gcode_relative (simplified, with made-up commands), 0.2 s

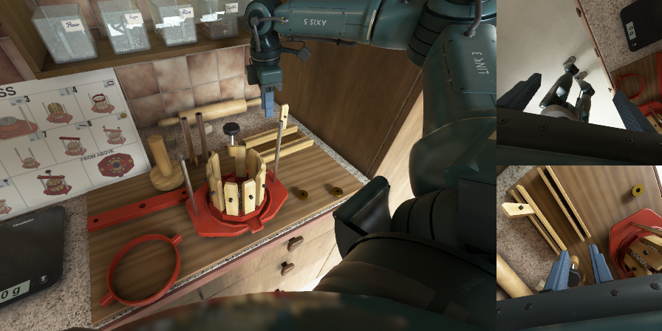R 482 -415 1095, -4 -8 -100, -88 48 0, 30. L 282 281 1244, 0 0 -100, 65 -76 0, 110. Base. Head -38 45. Camera 93 -50 1410, 56 -44 -70, -61 -79 0

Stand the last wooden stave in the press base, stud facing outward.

T1 G91 G1 X20.3 Y-44.5 Z-5.5 A-1.9 B0.7 C6.2 S30.2
